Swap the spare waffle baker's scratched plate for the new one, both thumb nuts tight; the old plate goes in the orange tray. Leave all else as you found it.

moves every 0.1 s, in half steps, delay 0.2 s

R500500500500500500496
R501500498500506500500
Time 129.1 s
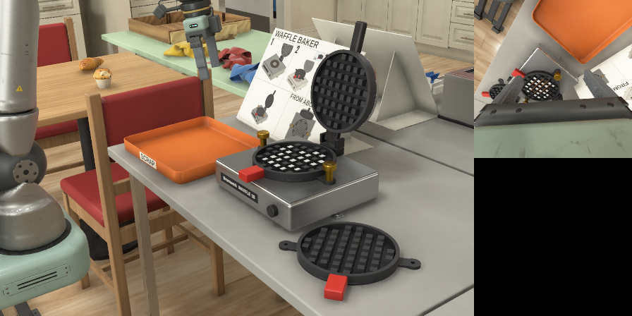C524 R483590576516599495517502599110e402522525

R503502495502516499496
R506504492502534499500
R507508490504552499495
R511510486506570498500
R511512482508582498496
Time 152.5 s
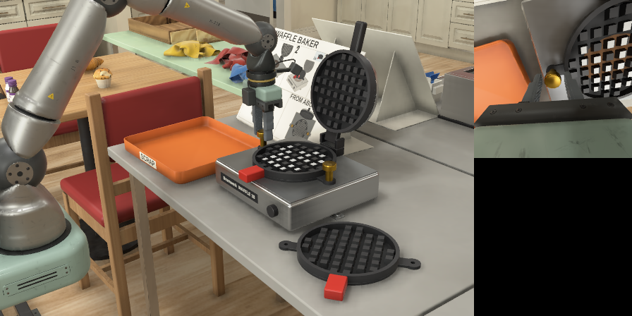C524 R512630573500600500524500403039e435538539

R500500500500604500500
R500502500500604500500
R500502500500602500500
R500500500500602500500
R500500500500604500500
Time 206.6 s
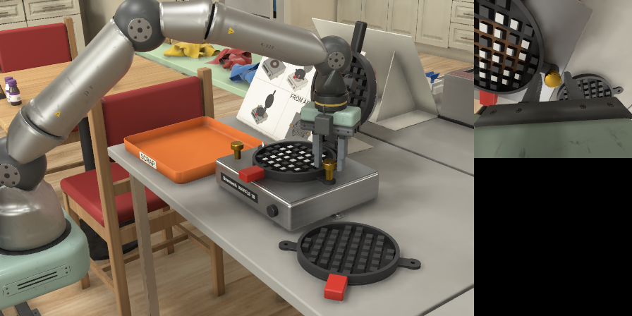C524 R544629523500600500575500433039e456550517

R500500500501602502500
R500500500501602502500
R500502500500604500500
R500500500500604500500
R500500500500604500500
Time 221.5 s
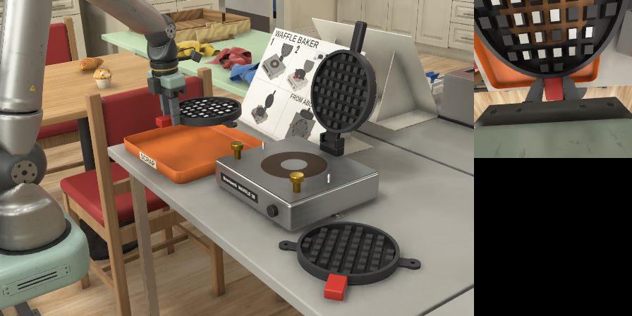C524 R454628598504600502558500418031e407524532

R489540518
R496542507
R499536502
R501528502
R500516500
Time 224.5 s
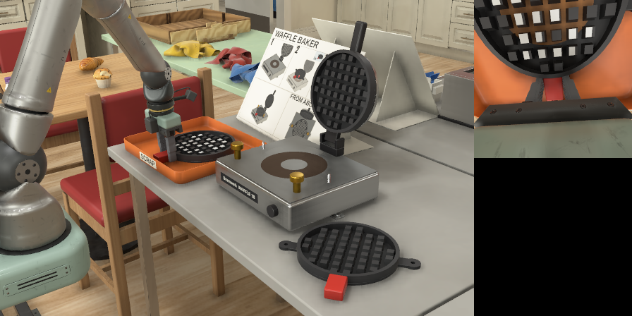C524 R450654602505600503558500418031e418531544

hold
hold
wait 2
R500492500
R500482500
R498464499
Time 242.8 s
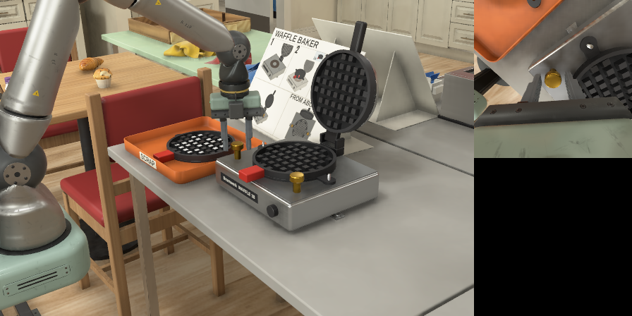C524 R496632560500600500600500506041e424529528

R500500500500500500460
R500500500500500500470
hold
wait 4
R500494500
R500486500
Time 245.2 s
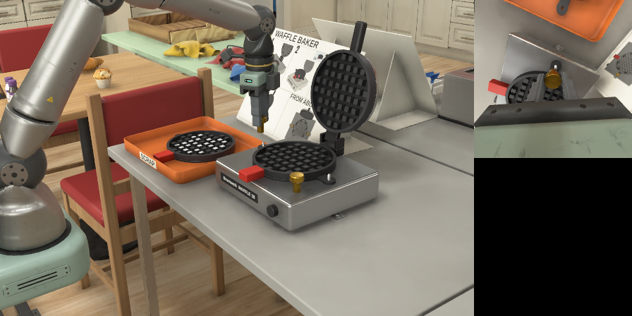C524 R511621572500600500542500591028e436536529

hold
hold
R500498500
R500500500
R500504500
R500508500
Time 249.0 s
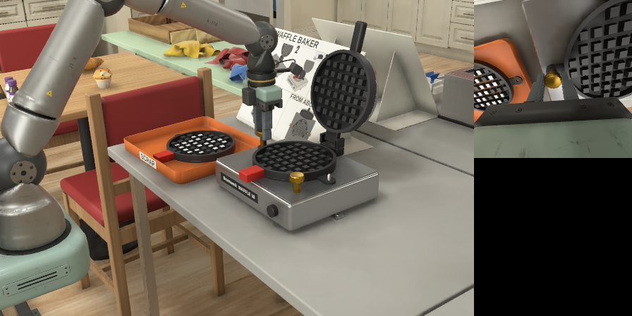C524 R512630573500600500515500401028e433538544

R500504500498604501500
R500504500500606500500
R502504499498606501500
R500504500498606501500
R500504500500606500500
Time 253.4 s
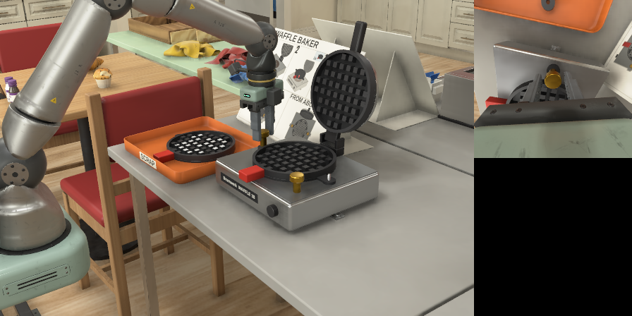C524 R512630573500600499548500588039e439538531

R500500500
R500500500500500500461
hold
hold
hold
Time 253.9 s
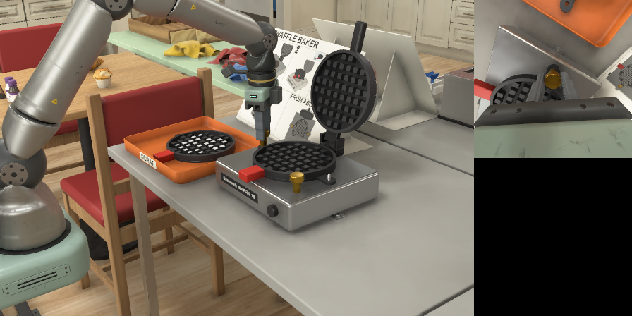C524 R512630573500600499537501593028e440538530

R500500500502504499500
R500500500502536499500
R500500500500578500500
R500500500500598500500
R500500500500602500500
R500500500500604500500
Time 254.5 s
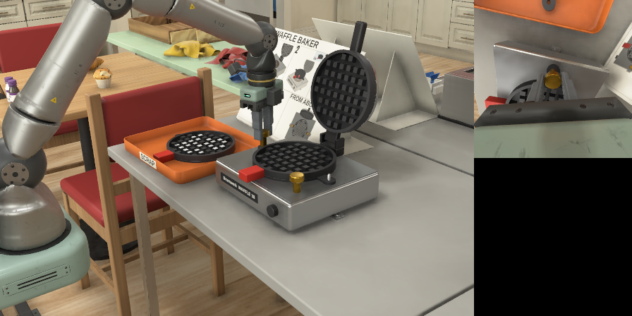C524 R512630573500600500576500565028e438538532

R500500500500604500500
R500500500500604500500
R500500500500604500500
R500500500500604500500
R500500500499604498500
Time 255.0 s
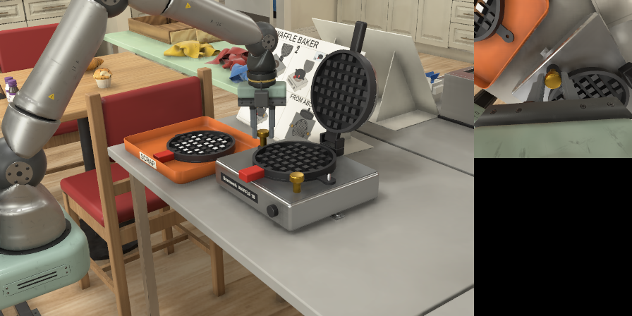C524 R512630573500600500593500462028e436538538

R500500500499604498500
R500500500500604500500
R500500500500604500500
R500500500498604501500
R500500500498604501500
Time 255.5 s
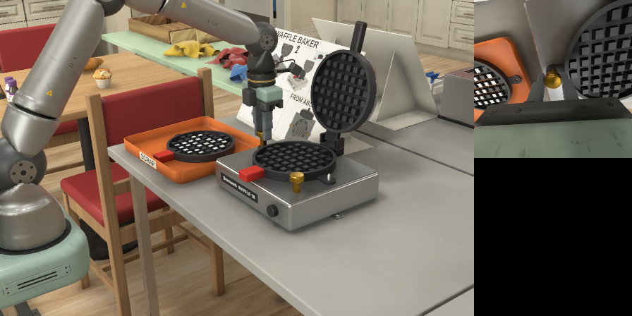C524 R512630573500600500528500404028e433538543

R500500500500604500500
R500500500499604498500e488508531
R500500500498604501500
R500500500498604501500
R500500500498602501500
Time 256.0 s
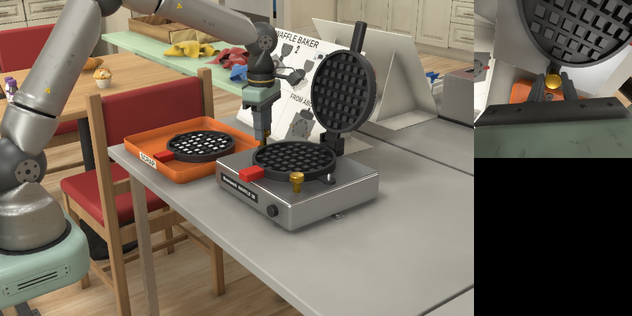C524 R512630573500600500428500431028e430540550

R500500500498604501500
R500500500500602500500
R500500500500568500500
R500500500500526500500
hold
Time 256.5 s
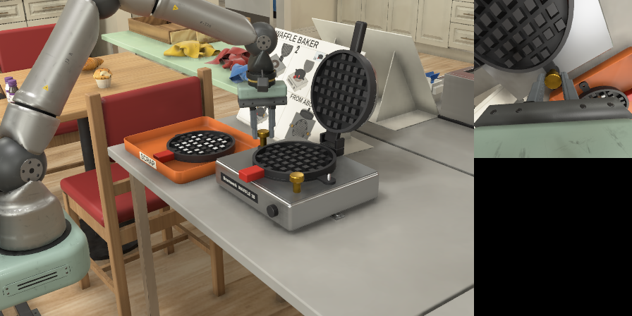C524 R512630573500600500400500501028e428541556

hold
R500500500500500500511
hold
hold
hold
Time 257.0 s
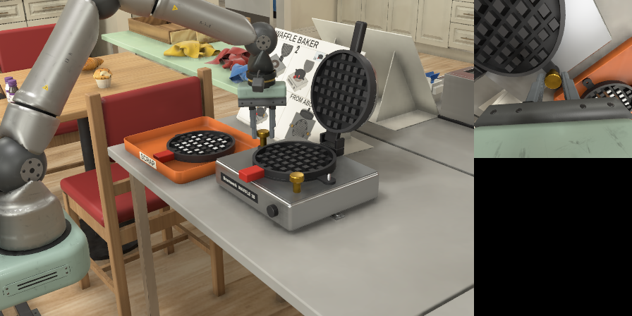C524 R512630573500600500400500504039e428541556

R500500500500482500500
R500500500500442500500
R501500498500410500500
R500500500500398500500
R501500502500396500500
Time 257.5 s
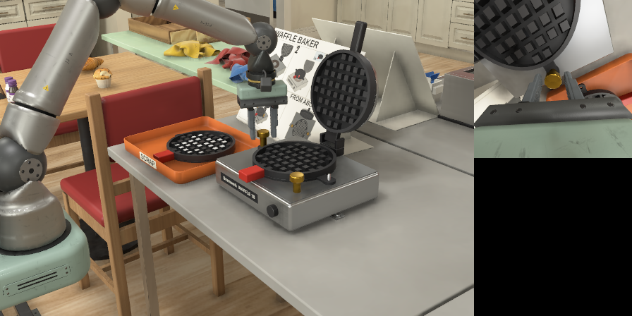C524 R512630572500600500406500465039e429540553

R500500500500396500500
R500500500500398500500
R500500500500396500500
R500500500500396500500
R500500500500396500500
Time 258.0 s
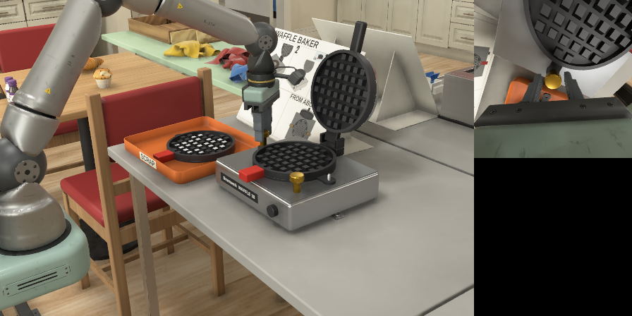C524 R512630573500600500478500402039e432539546

R500500500498396501500
R500500500500398500500
R500500500500398500500
R499500498500396500500
R500500500500396500500
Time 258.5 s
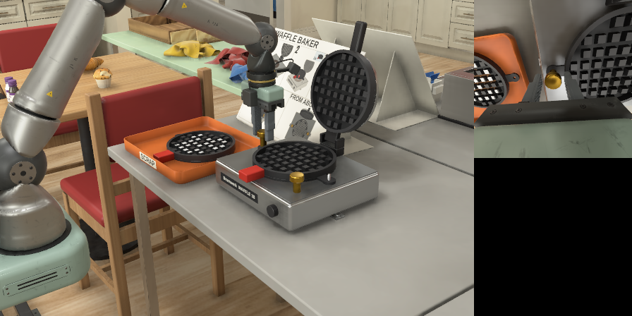C524 R512630573500600500569500428039e434538540

R500500500500396500500
R501500502500396500500
R500500500500396500500e507500488
R499500498500398500500
R500500500500398500500
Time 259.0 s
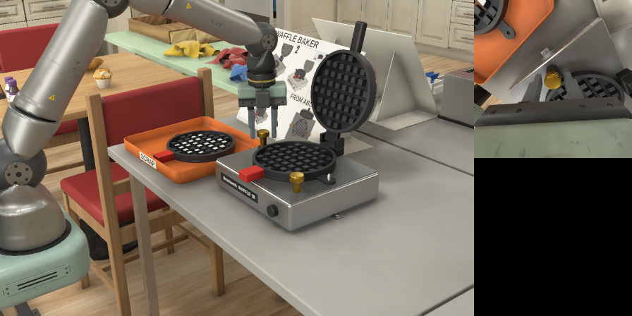C524 R512630573500600500596500529039e437538535

R500500500500396500500
R500500500500396500500
R500500500500412500500
R500502500500454500500
R500500500500488500500
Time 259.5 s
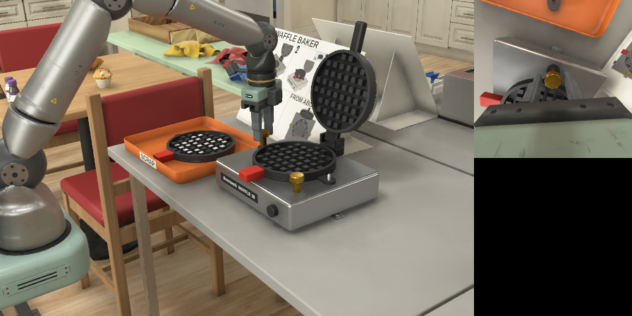C524 R512630573500600500539500592039e440538530

hold
R500500500500500500461
hold
hold
hold
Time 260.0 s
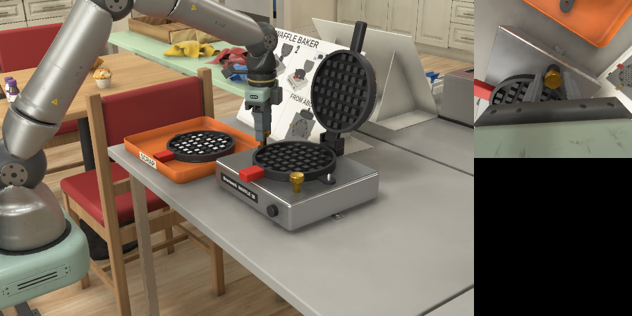C524 R512630573500600500537500593028e440538530

R500500500500518500500
R500500500500558500500
R500500500500590500500
R500500500500602500500
R500500500500604500500
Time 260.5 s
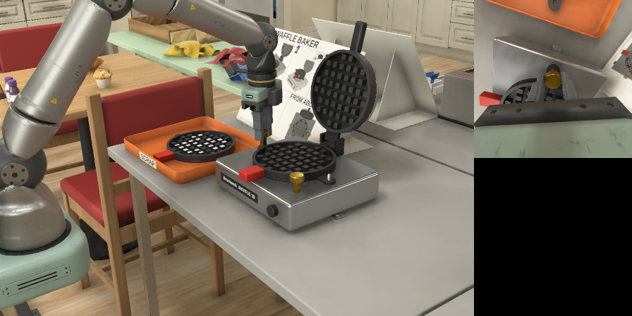C524 R512630572500600500570500572028e439538532

R501500502500604500500
R501500502500604500500
R501500502500604500500
R501500502500604500500
R501500502500604500500
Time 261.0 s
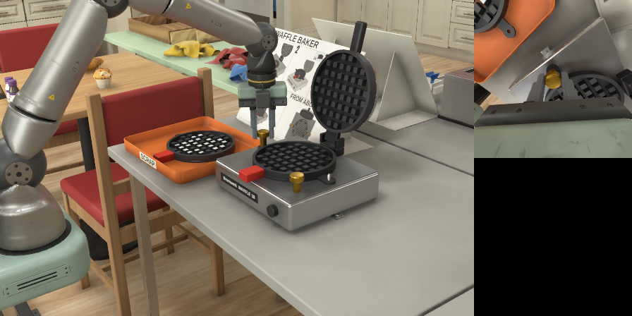C524 R512630572500600500598500481028e436538537

R501500502500604500500
R501500502500604500500
R502500501500602500500
R502500501500604500500
R502500499500604500500
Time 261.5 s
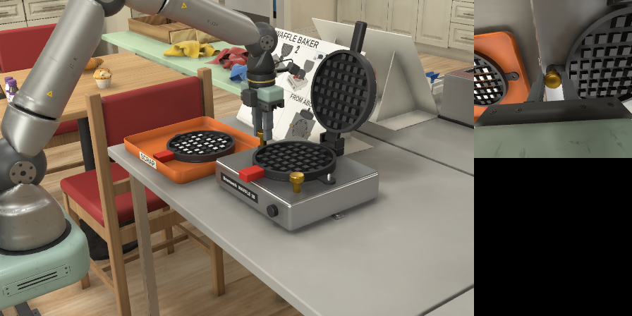C524 R512630573500600500538500408028e433538543

R502500499500604500500
R502500499500604500500
R502500499498604501500e488506531
R502500499498604501500
R502500499498604501500
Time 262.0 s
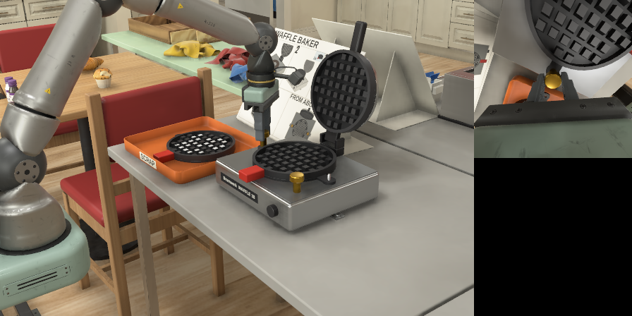C524 R512630573500600501435500424028e431539549

R502500499498604501500
R502500499498604501500
R502500499498588501500
R501500498498546501500
hold
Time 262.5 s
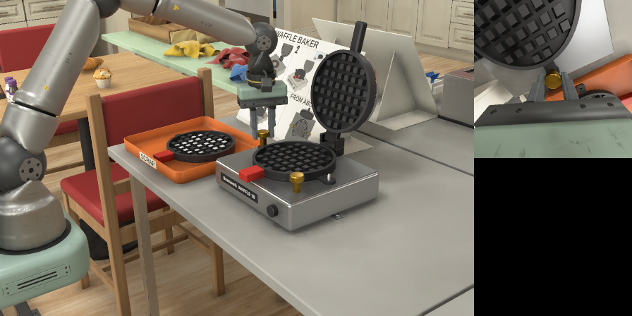C524 R512630573500600500400500498028e428541556

R499500498500502500500
hold
hold
R500500500500500500511
hold
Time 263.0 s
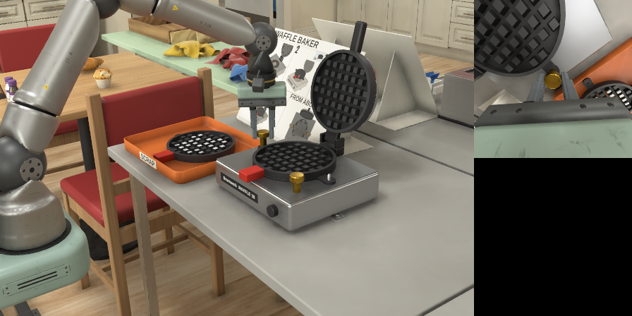C524 R512630573500600500400500504028e428541556

hold
hold
R500500500500482500500
R500500500500442500500
R500500500500410500500
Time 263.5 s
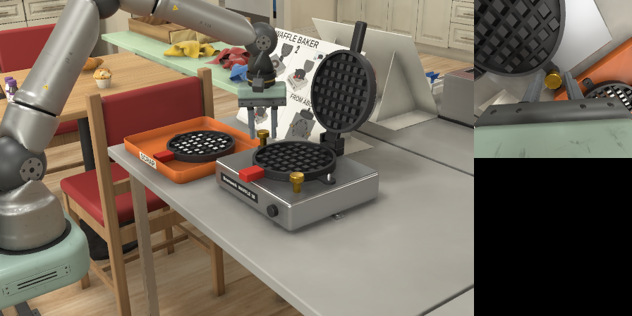C524 R512630573500600500400500492039e428541556

R500500500500398500500
R500500500500396500500
R500500500500396500500
R500500500500396500500
R500500500500396500500
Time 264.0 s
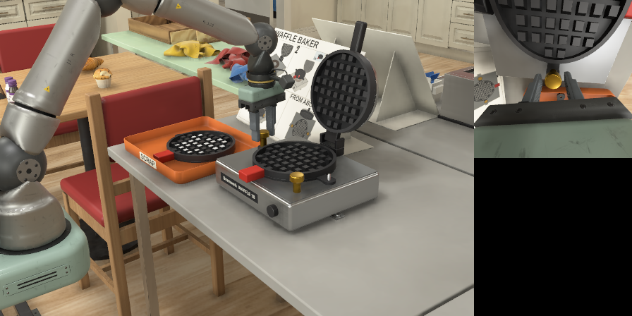C524 R512630573500600500442500419039e431539549

R500500500500398500500
R500500500500396500500
R500500500500396500500
R500500500500396500500
R500500500500396500500
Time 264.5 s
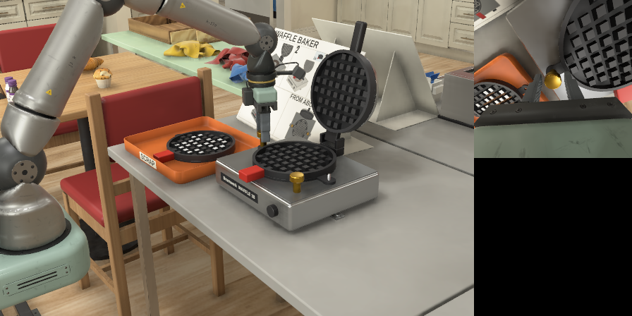C524 R512630573500600500536500407039e434538542

R500500500500398500500
R500500500500398500500
R500500500500396500500e507502488
R500500500500396500500
R500500500500396500500
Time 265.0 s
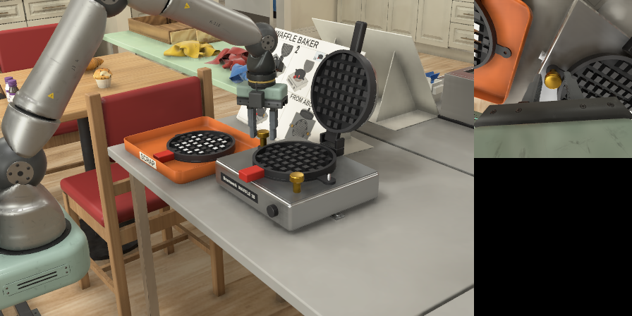C524 R512630573500600500599500489039e436538537

R500500500500396500500
R500500500500396500500
R500500500500396500500
R500500500500396500500
R500500500500414500500
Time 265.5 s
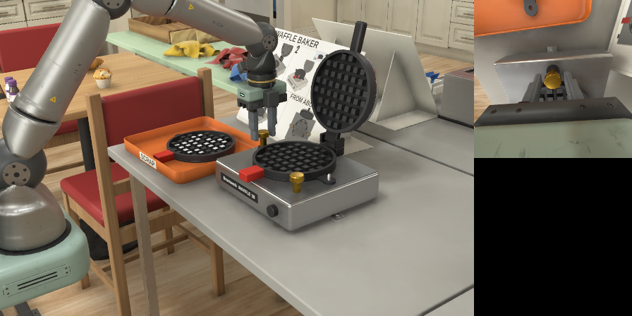C524 R512630573500600500571500571039e439538532

R500500500500454500500
hold
hold
R500500500500500500461
hold
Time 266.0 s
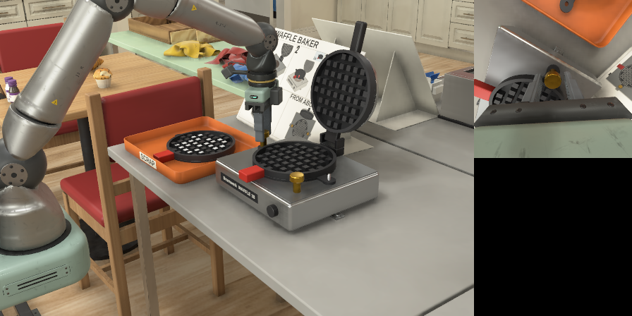C524 R512630573500600500537500593039e440538530

hold
hold
R500500500500518500500
R500500500500558500500
R500500500500590500500
R500500500500602500500
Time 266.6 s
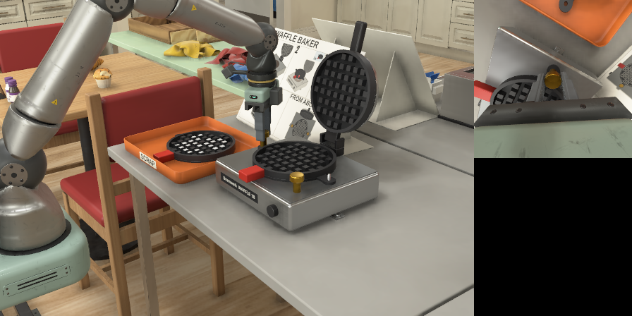C524 R512630573500600500547500588028e439538531

R500500500500604500500
R500500500500604500500
R500500500500604500500
R500500500500604500500
R500500500500604500500
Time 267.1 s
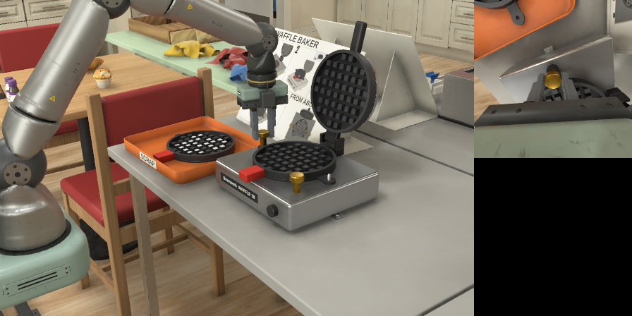C524 R512630573500600500600500501028e437538536

R500500500498604501500
R500500500498604501500
R500500500500604500500
R500500500499604498500
R500500500499604498500
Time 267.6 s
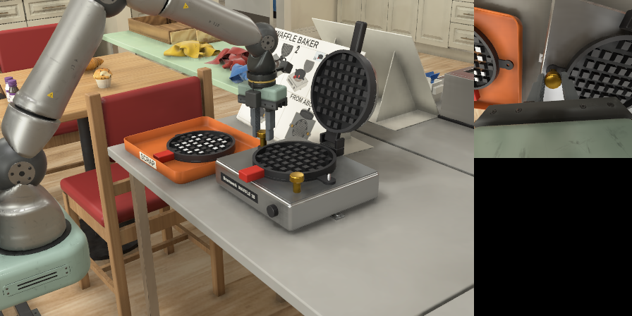C524 R512630573500600500563500423028e434538541

R500500500498604501500
R502500499498602501500e490506530
R502500499498602501500
R502500499498604499500
R500500500498604499500
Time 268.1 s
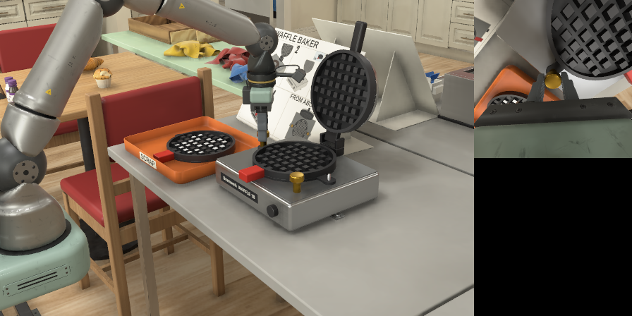C524 R512631573499600501461500408028e431539548

R500500500498604501500
R500500500500604500500
R500500500500604500500
R500500500498588501500
R500500500498548501500
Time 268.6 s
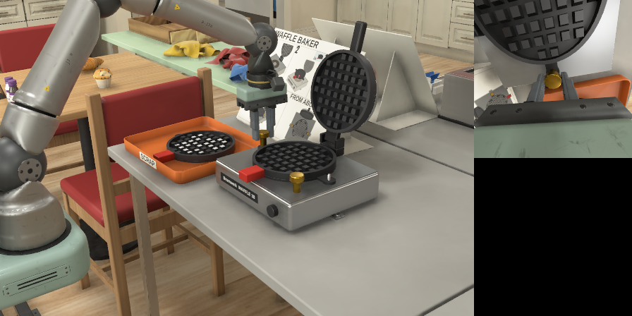C524 R512631573500600500404500473028e429541555

hold
hold
R500500500500500500511
hold
hold
